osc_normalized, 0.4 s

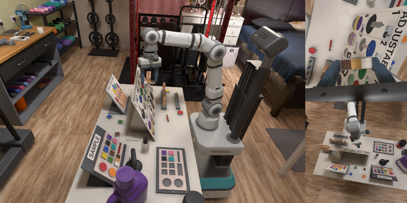R 500 115 1109, -2 12 -99, 94 34 3, 64. Camera 554 981 1607, -7 -80 -59, -100 5 5

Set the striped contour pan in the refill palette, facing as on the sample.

[-0.225, 0.509, -0.230, -0.020, -0.021, 0.592, -0.07]
